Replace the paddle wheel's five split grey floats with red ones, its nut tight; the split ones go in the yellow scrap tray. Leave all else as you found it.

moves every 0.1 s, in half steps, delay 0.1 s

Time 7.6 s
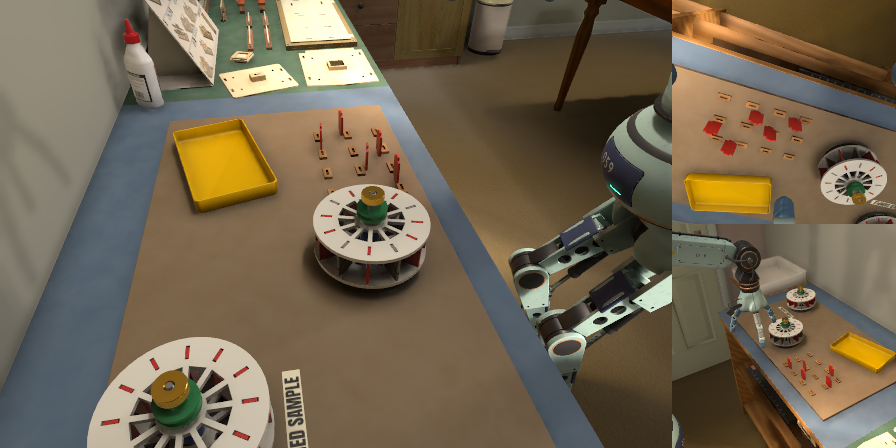C541 R562543439499600500496500400142t500418647i571541647m429541647e647465443

hold
B504500500
B515500500
B530500500
B544500500
B554500500
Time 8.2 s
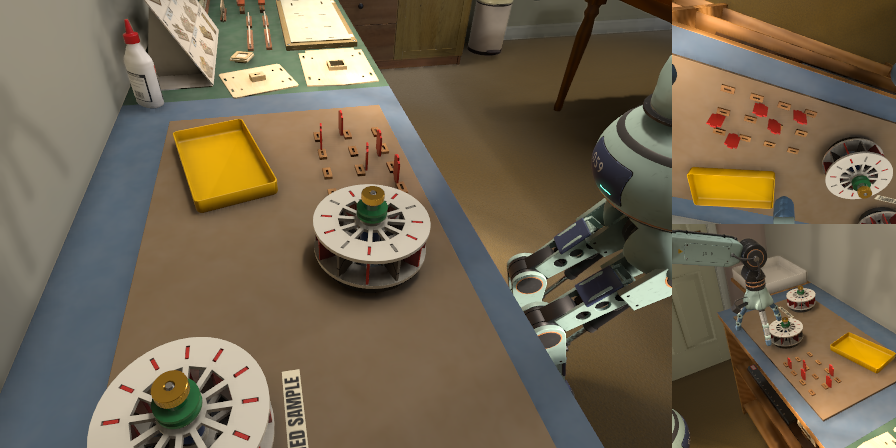C541 R551542440499600500496500400142t500418647i571541647m429541647e636465444

B558500500
B558500500
B553500500
B543500500
B532500500
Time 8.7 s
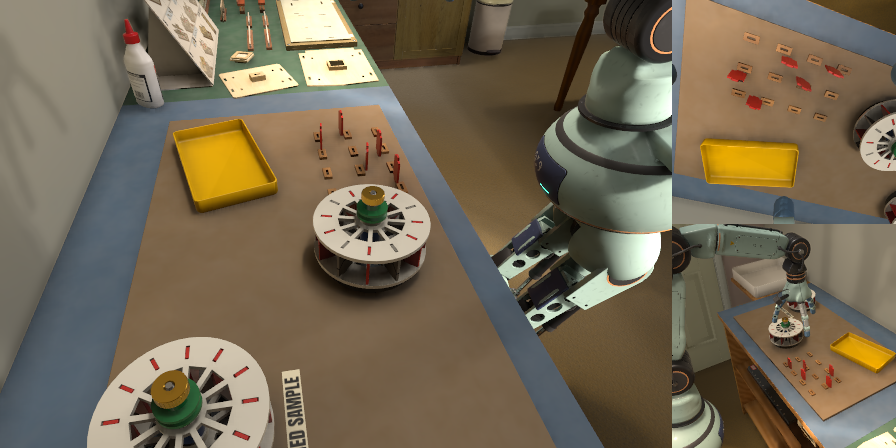C541 R520543441500600500496500400142t500418647i571541647m429541647e607465445

B517500500
hold
hold
hold
hold
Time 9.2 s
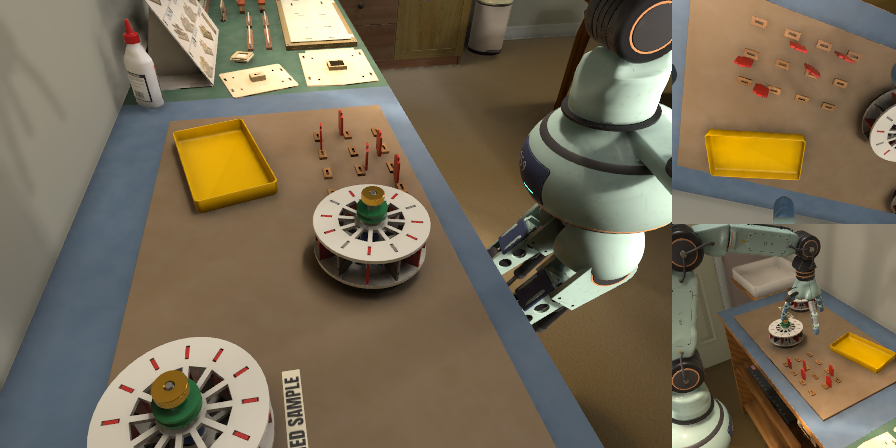C541 R518542441499600500496500400142t500418647i571541647m429541647e603465445

hold
hold
hold
R500504490500512500500t500505500i495497500m505497500
R498508479500528500500t500512500i490494500m510494500
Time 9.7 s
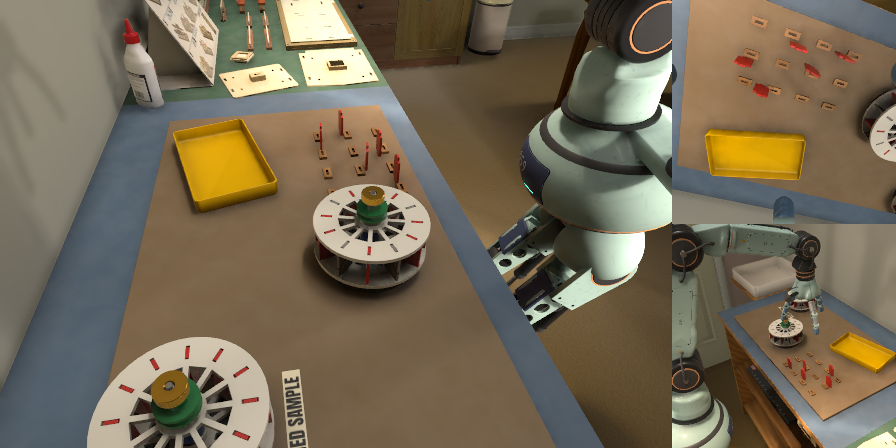C541 R517543440499600500493499400142t500419647i570540647m430540647e602465445

R497516463500548500500i490494500m510494500
R496522450500568500500t500509499i491495499m509495499
R496524440500580500500t500506500i491495500m509495500
R496524438500582500500t500506500i490495500m510495500
R495526435500586500500t500506500i490494500m510494500
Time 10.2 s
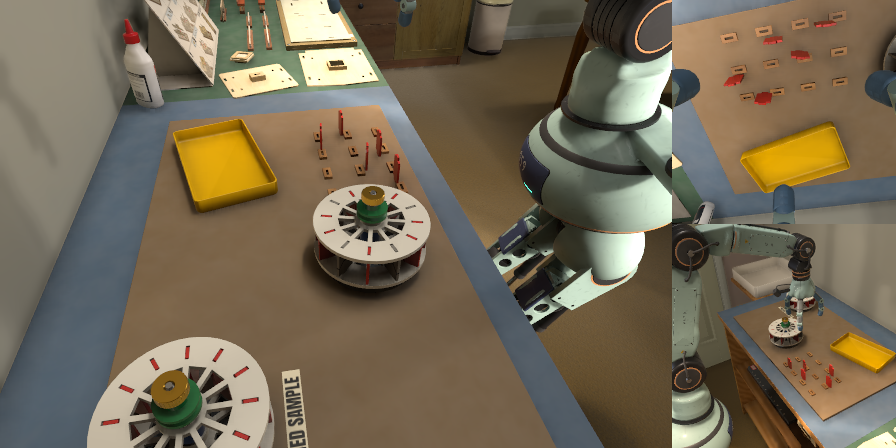C541 R516548427500600500436500424111t500434647i554531647m446531647e599466443

R494526436498586499500t500507500i490494500m510494500
R496526438497586500500t500507500i490494500m510494500
R496526438499588502500t500508500i490494500m510494500
R496526438500586500500t500508500i490494500m510494500
R496526438500586500500t500509500i490494500m510494500
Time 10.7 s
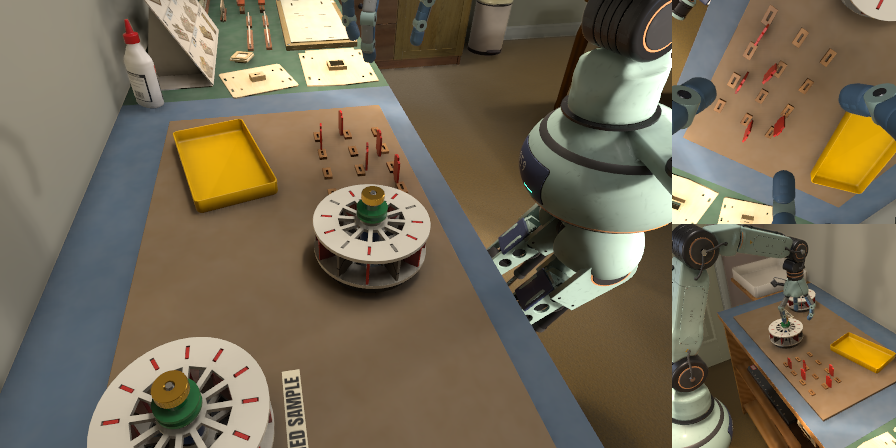C541 R515556410500600500400500494080t500446647i539523647m461523647e593469438

R496526438499586502500t500509500i489494500m511494500
R496526438499588502500t500511500i489494500m511494500
R496526438499586502500t500512500i490494500m510494500
R496526438499584502500t500512500i495497500m505497500
R496526438499586502500t500512500i496498500m504498500
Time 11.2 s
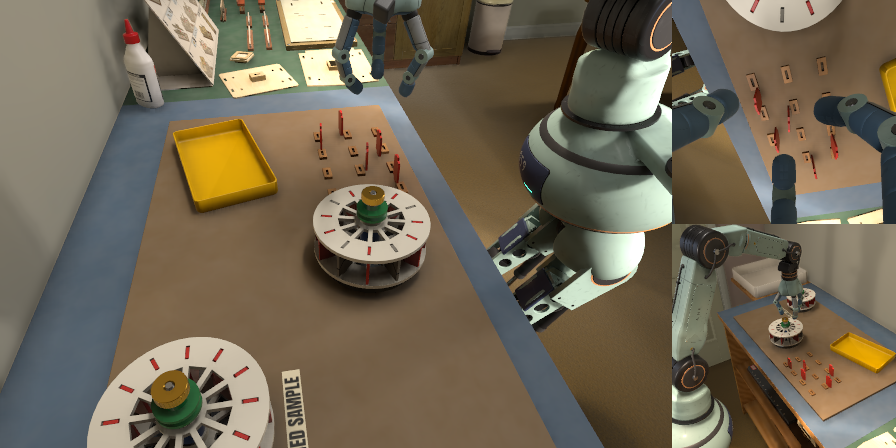C541 R514563392500600500427500569048t500462647i525514647m475514647e586472431

R495526439500586500500t500506500
R495528439500586500500t500508497i487493495m513493495
R497530439499586502500t500505500i499499500m501499500
R496532440499586502500t500509498i490494496m510494496
R497534443499584502500t500517494i482490490m518490490
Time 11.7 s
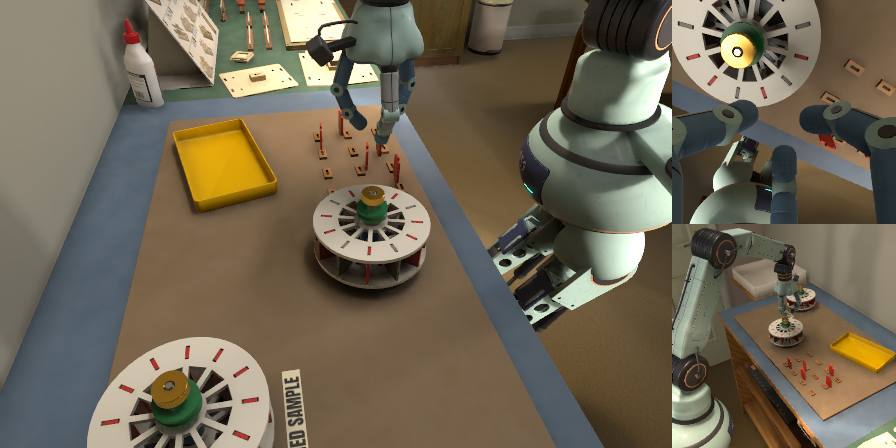C541 R513571376500600500500500600030t500474646i518511645m482511645e579478422

R496538448499582502500t500499501i505503501m495503501
R496538455499576502500
R498532469500558500500
R499524484500538500500t500497501
R501512496499518502500
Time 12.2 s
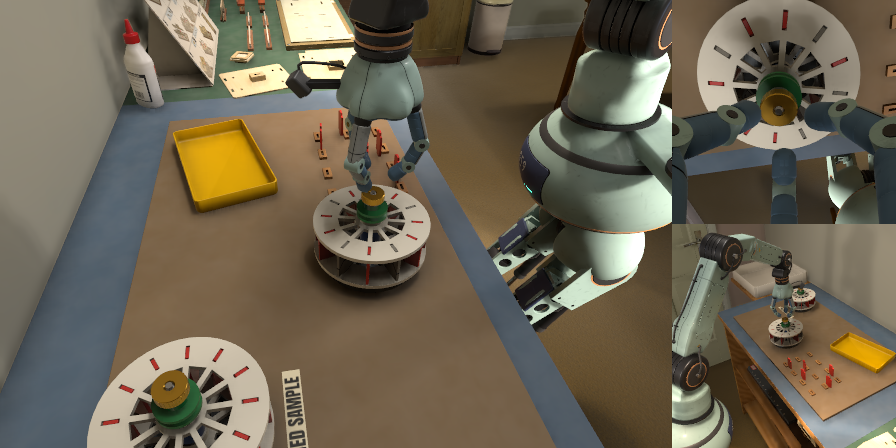C541 R512580365500600500556500583036t500473647i522513646m478513646e574483415

R502504501
hold
R500500500500500500500
hold
R498502499
R498512499
R500522497498502499500
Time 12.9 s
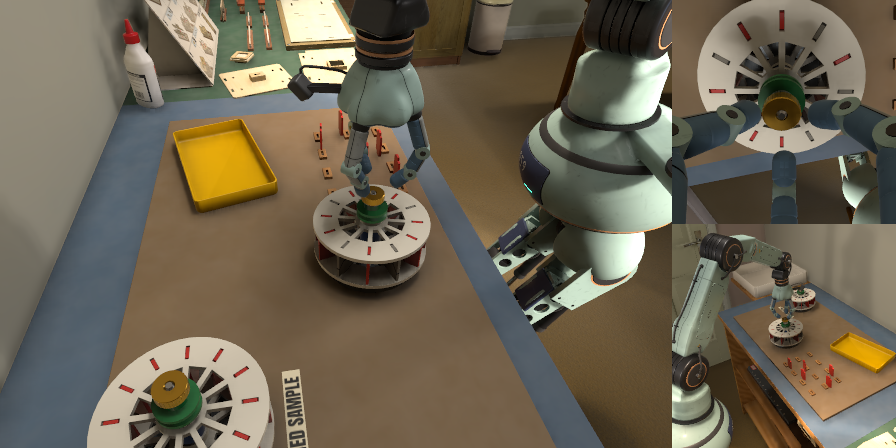C541 R512581365500600500558500581037t500474646i523514646m477514646e574483415

R500526497
R500526500500502500500
hold
R500504500
R500500500
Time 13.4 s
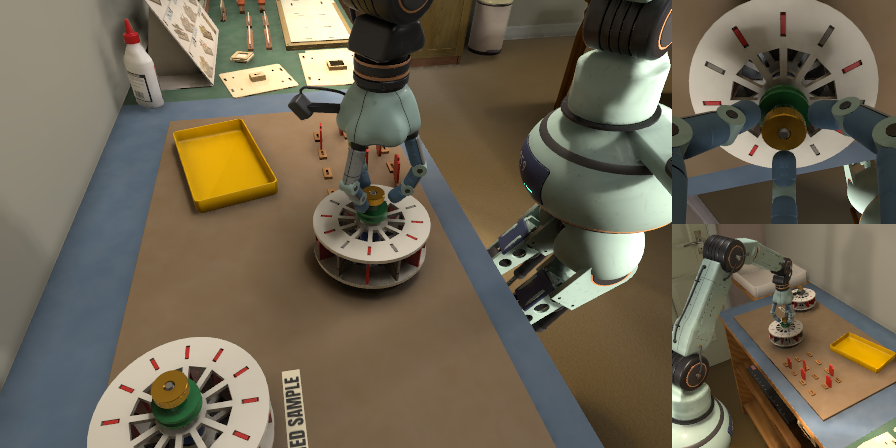C541 R512586365500600500559500580037t500474646i523514646m477514646e572485414

hold
Rt500505500i497498500m503498500
hold
Ri497498500m503498500
Rt500505500i497498500m503498500
Rt500499500i497498500m503498500
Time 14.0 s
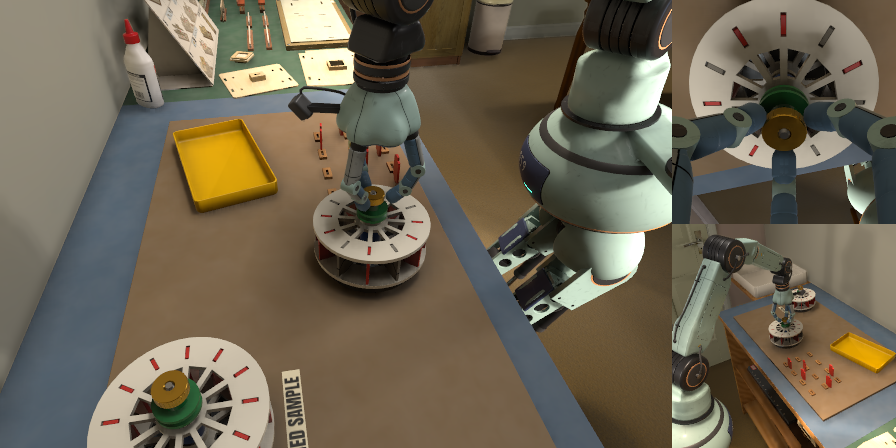C541 R512586365500600500559500580029t500478647i520512646m480512646e572485414

Rt500499500i497498501m503498501
Rt500502499i500499500m501500500
Rt500511496i490494495m510495495
Rt500519492i480489488m519489488
Rt500523488i474486483m525485483
R500500500500492500500t500521489m524486484
R502502501500452500500
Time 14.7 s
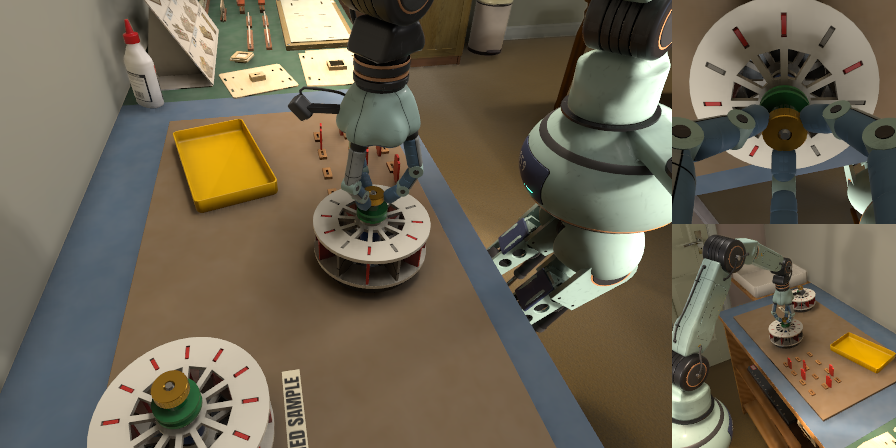C541 R512586365500600500559500581024t500481646i518511646m482509645e572485414

R502502501500408500500t500518492i479486487m522489488
R500502500500388500500t500515493i483488490m520493490
R500502500500380500500t500517492i482486488m523492488
R500502500498380499500t500519490i479484486m525490485
R500502500500382497500t500520489i478483485m526489484
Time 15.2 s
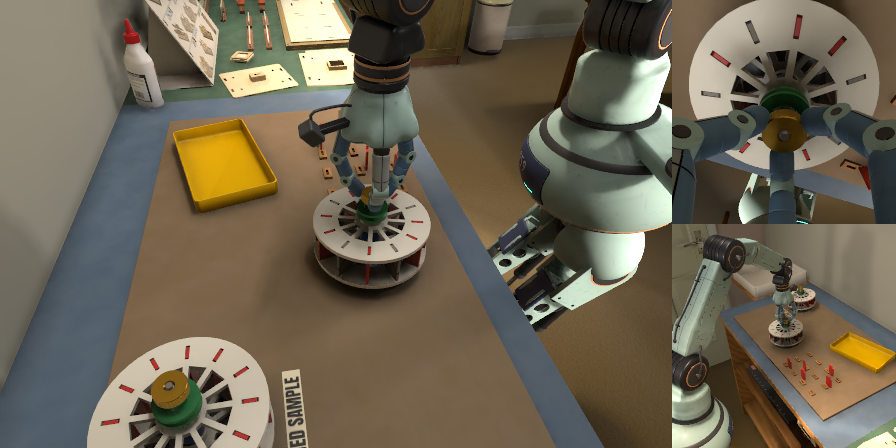C541 R512586365500600499473501596023t500481646i517511645m482509645e572485414

R500502500501380498500
R500502500500382500500m526489485
R500502500498382499500
R500502500498382499500
R500502500500382500500
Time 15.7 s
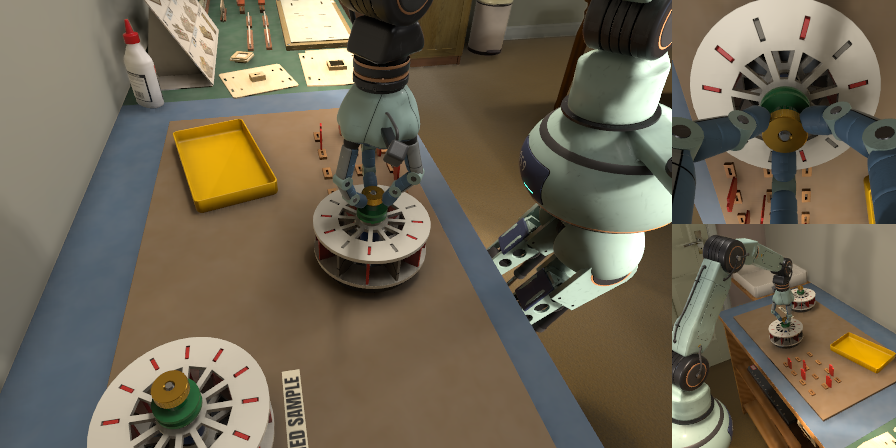C541 R512586365501600500402501517023t500481646i517511645m483510645e572485414

R500500500500382500500
R498500499500382500500
R498502499501384498500
R500500500501380498500
R500500500498382499500
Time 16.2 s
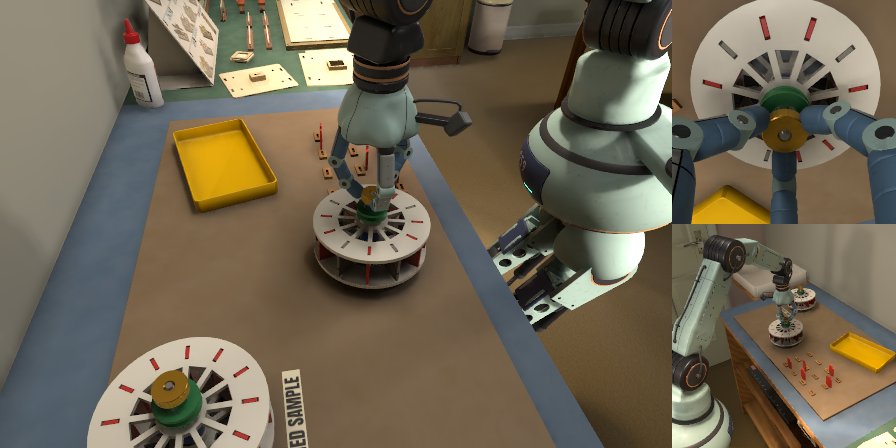C541 R512586365501600501441501420023t500481646i517511645m483510645e572485414

R501500498498382499500
R501500498500382500500
R501500498500382500500
R501498498500380500500
R501498498501380498500
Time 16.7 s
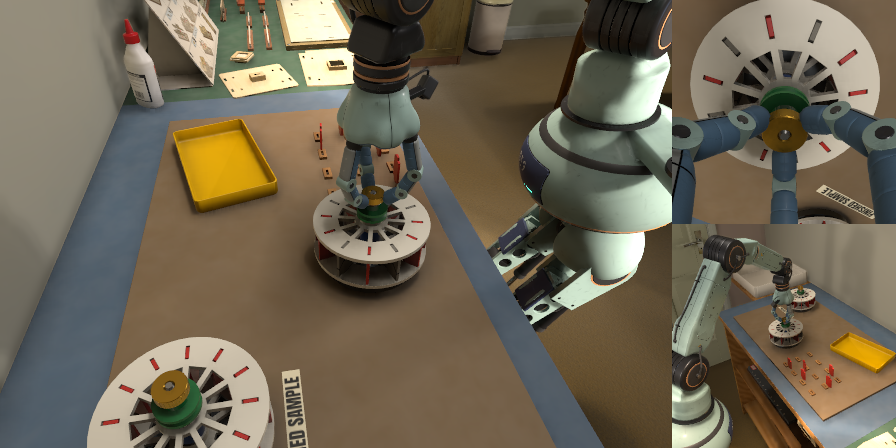C541 R512586365500600500546500411023t500481646i517510645m483510645e572485414

R501498498501382498500
R501498498500380500500
R502498501500384500500
R502498501500382500500
R500498500498390499500
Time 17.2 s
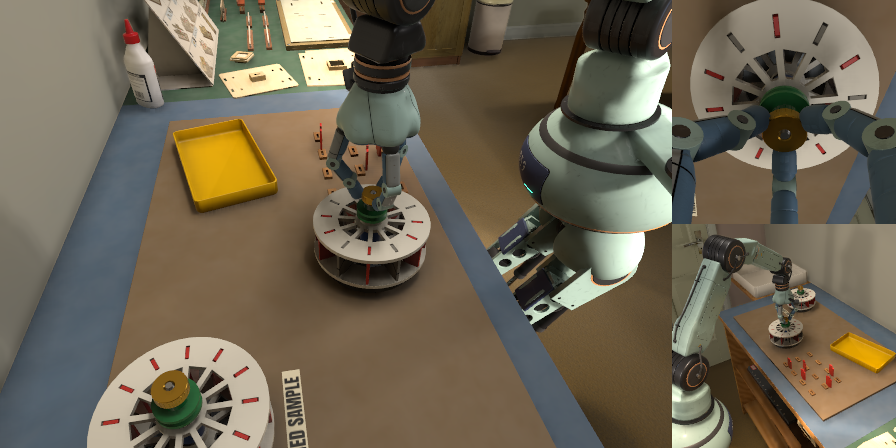C541 R512586365499600500600501502023t500481646i517510645m483510645e572485414

R502498501500432500500t500521489i477485485m525489485
R502498501500476500500
hold
hold
Rt500516493i482489490m520491490
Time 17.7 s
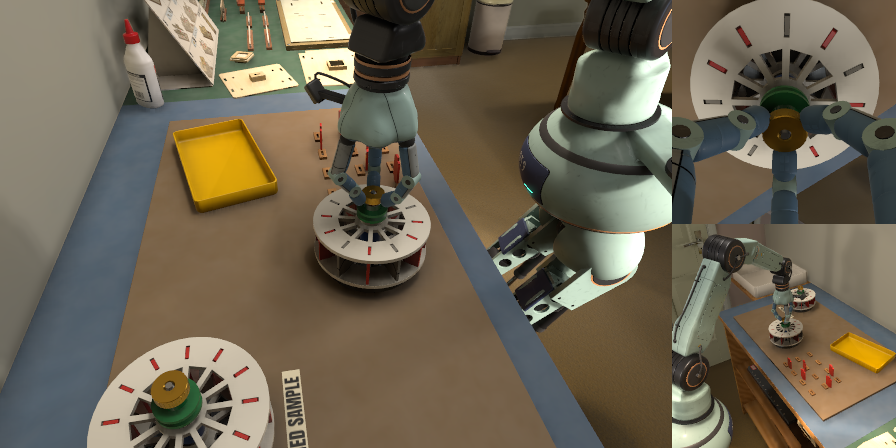C541 R512586365499600500590501543024t500480646i517511646m483510646e572485414

Rt500506498i494496497m507497497
Rt500499500i501500500m499500500
Rt500497500i503501500m498502500
R500500500t500497500i503502500m497502500
hold
Ri501501500m499501500
Rt500498500i501500500m499501500
Rt500497500i502500500m498501500
hold
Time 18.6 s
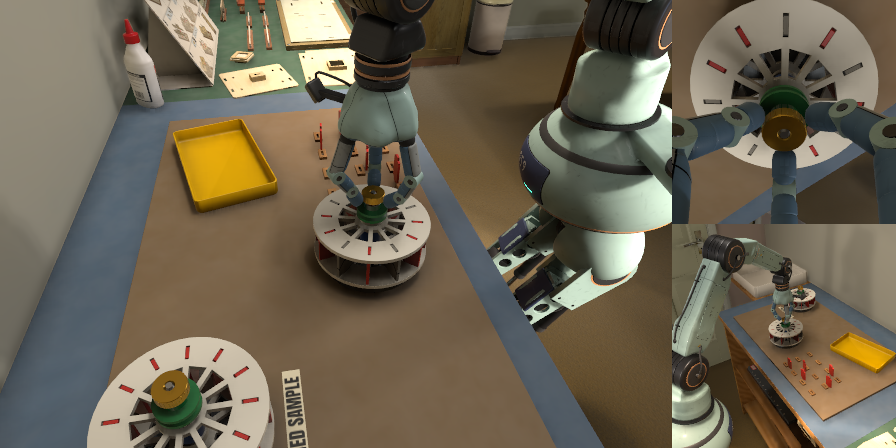C541 R512586365499600500590501543034t500475646i521513646m479513646e572485414

R500500500500508500500i502501501m498501501
R500500500500550500500
R500500500500594500500
R500500500502614501500
R500500500502616501500
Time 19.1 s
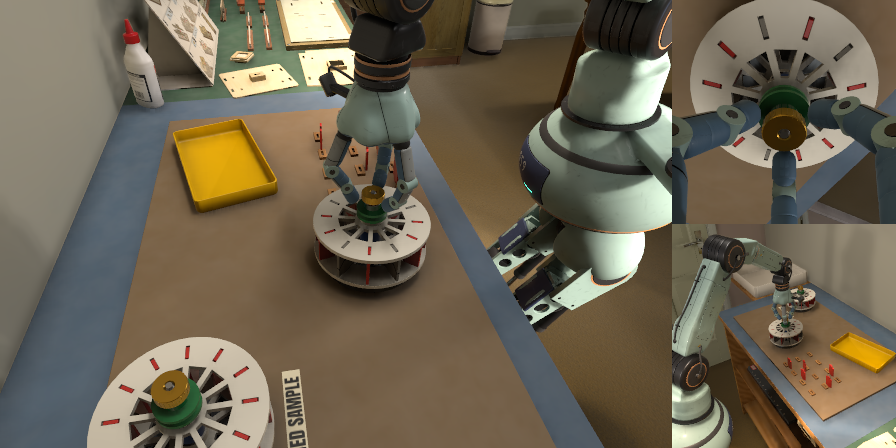C541 R512586365499600500599501486038t500474646i523514647m476514647e572485414

R500500500500618500500
R500500500500618500500
R500500500500618500500
R500500500500618500500
R500500500502618501500
